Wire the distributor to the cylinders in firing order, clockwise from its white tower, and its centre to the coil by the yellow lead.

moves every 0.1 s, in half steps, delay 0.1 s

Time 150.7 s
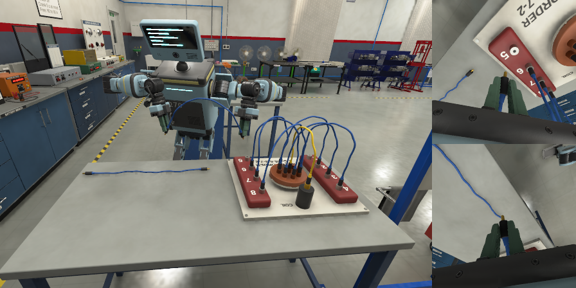C525 R441601504522596485529509595015e361557550 L533602494489596473567487427014e589566567

R639476527492508462500e549514485 L572478488481484533500
R633482526493508461500e548520486 L569482488481484533500e513544565
R612484522493508465500 L557486489484486528500e509528556
R586488517496508473500 L545490492486488522500e505518543
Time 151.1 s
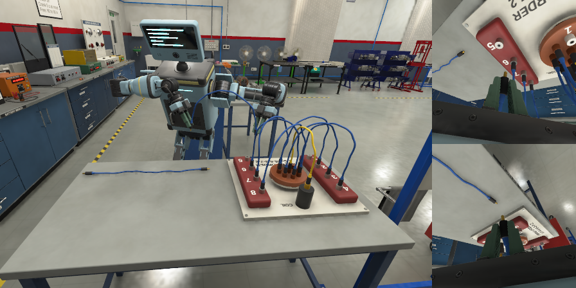C525 R474596511549584478538502592015e372560547 L550597491468584456578497438014e593577582

R546496510498504483500 L525496495491492513500e502510526
R514498503 L508498497
hold
hold
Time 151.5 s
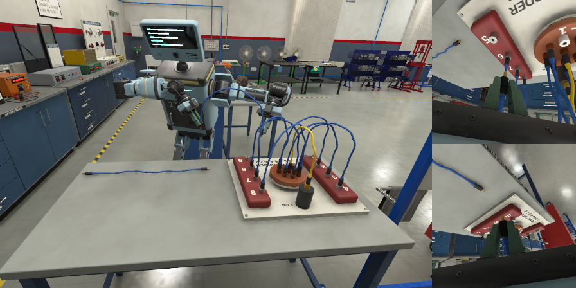C525 R482595513557579475541500591015e377562546 L554596490464579450581500441014e593579588

hold
hold
hold
R500502500
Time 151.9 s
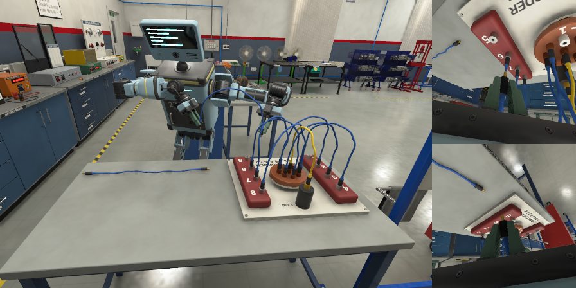C525 R482595513556579475541500591015e376562546 L554596490464579450581500441014e593579588

hold
hold
hold
B503503504
B512509517
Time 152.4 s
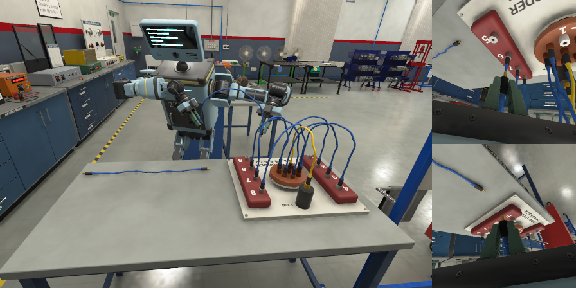C525 R482595513556579475541500591015e376563546 L554596490464579450581500441014e593579588

B525517533
B535525547
B541530556
B542531557
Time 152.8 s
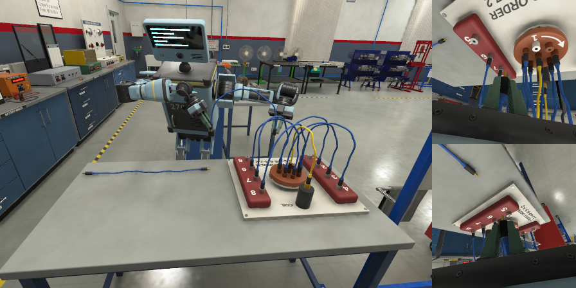C525 R499595504559579481531500595015e388563529 L573596489470579447587500450014e600579590

B538528552
B529522541
B518513525
hold
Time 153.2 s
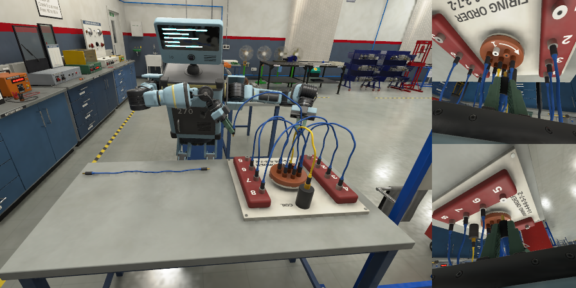C525 R525596494561579490517500599015e412563502 L600596490477579443593500463014e612579594

hold
hold
hold
L504504497
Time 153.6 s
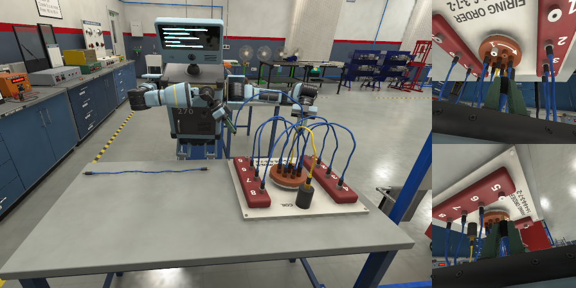C525 R524595495561579490517500599015e414563499 L599595491478579443593500464014e613579595

hold
hold
hold
hold
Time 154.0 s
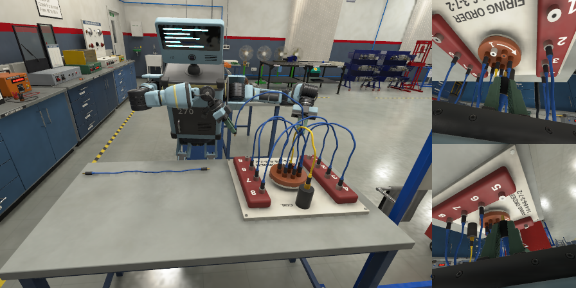C525 R525595494561579490517500599015e414563499 L600596491478579443593500463014e613579595

hold
hold
R510522498 L495522488
R525546495 L491544473
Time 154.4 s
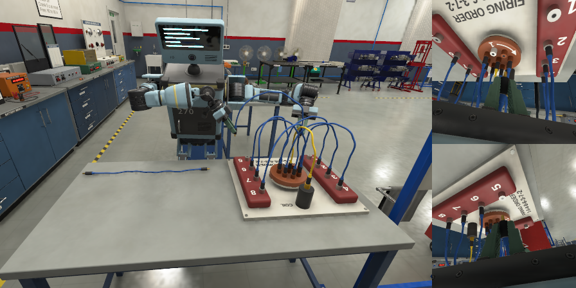C525 R525595494561579490517500599015e414563499 L600596491478579443593500464014e613579595

R543562491 L484560456
R556564488 L479562444
R557562489 L477562443
R551556493 L479554449
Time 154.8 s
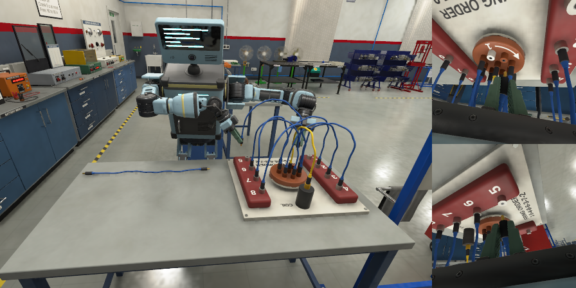C525 R535609492561579490516499599015e422570500 L596609481477579443593500463014e614576590

R539542495e539516511 L484542460
R527530496 L490530472
R513516497 L494514486
R504506500
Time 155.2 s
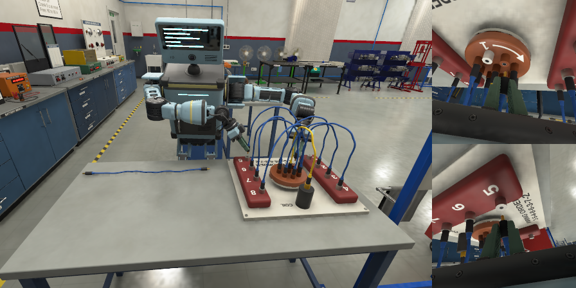C525 R542617491561579490517500599015e431574503 L593617473477579443593500463014e615572582

R500498500499500502500
hold
hold
hold
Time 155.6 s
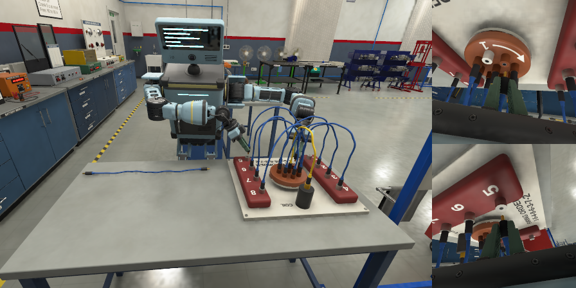C525 R542617491560579490517500599015e432574503 L593618473477579443593500464014e615572581

hold
hold
R498500499 L498500499
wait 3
R498504504 L496506503
R498510504 L494512503
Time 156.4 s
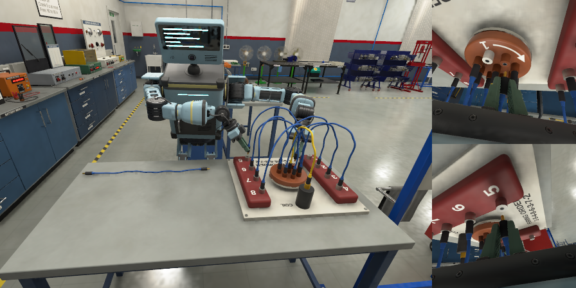C525 R542617491560579490517500599015e432574503 L593618473477579443593500464014e615572581

R498512504 L494514503
R499510502 L497512501
R500506500 L500508500
hold
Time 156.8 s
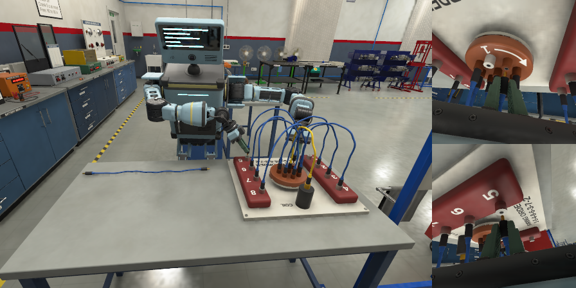C525 R542619491560579490517500599015e431576503 L592620473477579443593500464014e615572581

hold
hold
R502504501 L500502500
R502510501 L499508497
R502512501 L499512497
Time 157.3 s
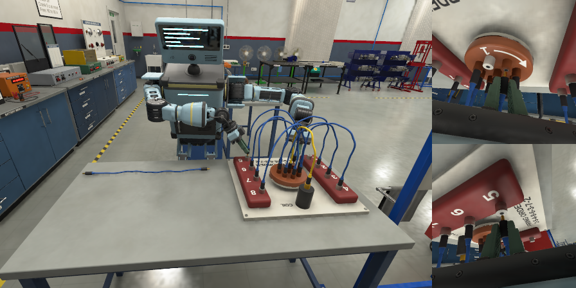C525 R542620491560579490517500599015e431576503 L592621473477579443593500464014e615572581

R500512500 L500512500
R500516500 L500514500
R500524500 L500520500
R502530501 L500528500503502499500
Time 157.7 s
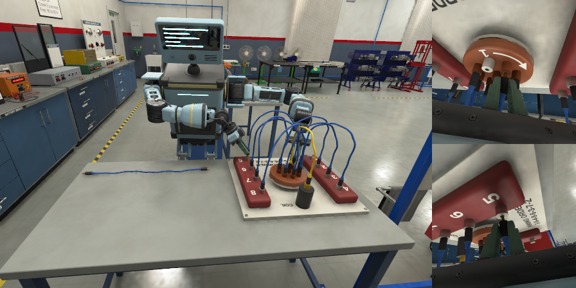C525 R542621491561578489517501599015e431577503 L592622473478578442593500464014e615572581

R504538502503500506500 L500538500507502499500
R504532502 L499542497
R504538502 L499534497
R504534502503498506500 L499530497504500500500
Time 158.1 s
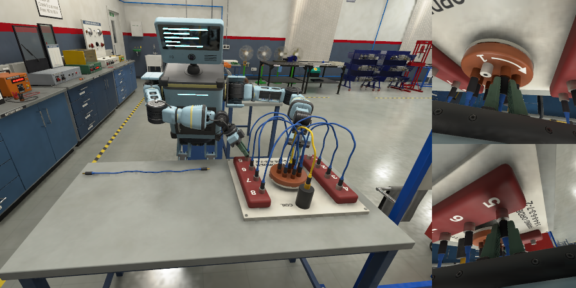C525 R542624491561579489518501598015e431579503 L592625473478579443593499463014e615572580

hold
hold
R502522501502498505500 L501522498
R500512500503498504500 L501512498504500500500
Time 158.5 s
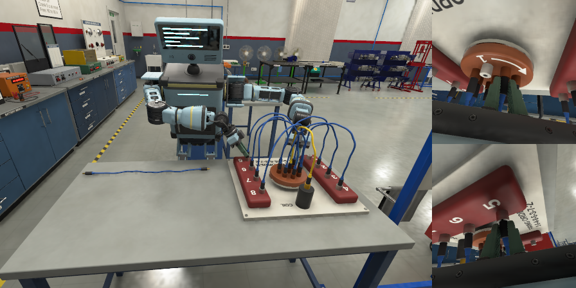C525 R542625491561578489517501598015e432579504 L592625473478578442593499463014e615572580

R500504500501500503500 L499504497
R498498499501500503500 L499498497502500501500
R498496499
L498496499
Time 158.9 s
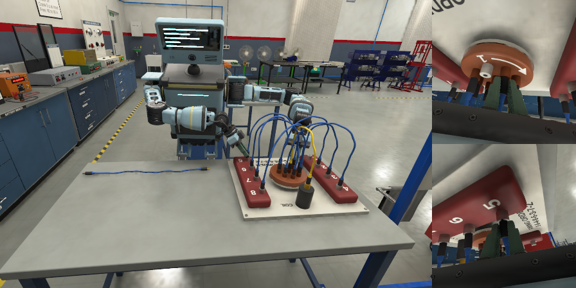C525 R542625491561579489517500599015e431579503 L592625473477579443593500463014e615572581

hold
hold
R498498499500500500510 L498498499499500502510
hold
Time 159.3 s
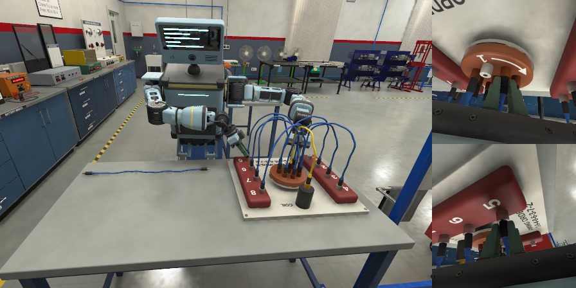C525 R542625491560579490517500599015e431579503 L592625473477579443593500463014e615572580

L498500499
hold
R500504500
R497502501 L503500504
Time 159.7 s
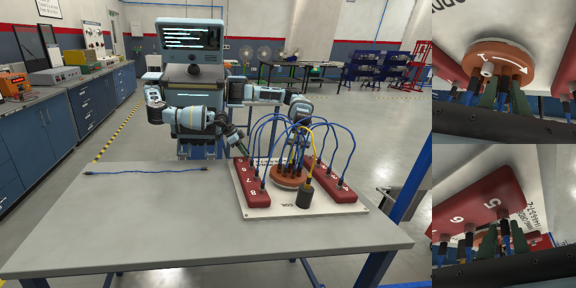C525 R542624491560579490517500599025e431579503 L591625473477579443593500463024e615572580

R487488503 L507486513
R475474505e473478491 L510468523
R462460508e460470486 L514446539e499522542
R455452508e453470487 L516426547e497526546
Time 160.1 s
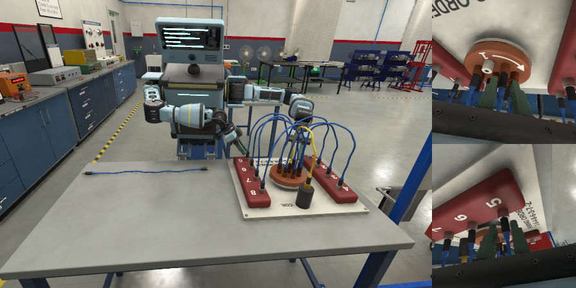C525 R538620492560579490517500599025e428577502 L593620476477579443593501463024e615573584

R453450507e452474489 L516406547e497522537
R458454507e455474490 L515392541e495510522
R466466505e465480493 L511388535e500500504
R473470504500500500500e472482497 L510382528e502490488
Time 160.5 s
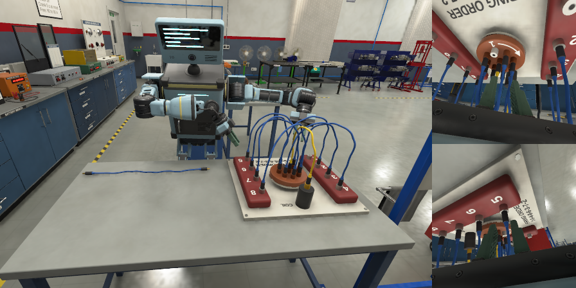C525 R529611493560579490517500599025e419571500 L596602485477579443593500463024e614577591

R480474503 L508378520
R486480502 L504378513
R490486502 L503380508
R494486499 L500384504
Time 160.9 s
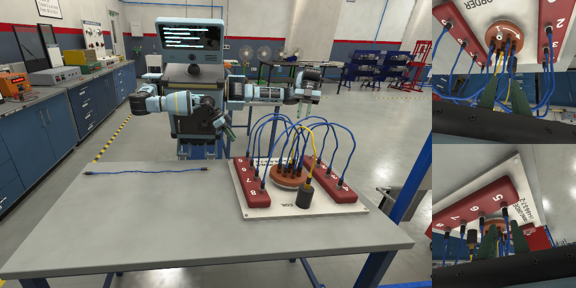C525 R525606494560579490517500599025e414568499 L598577490477579443593500463024e614573587

R496488500 L498400504
R498492499 L499422502
R500496500 L500456500
hold
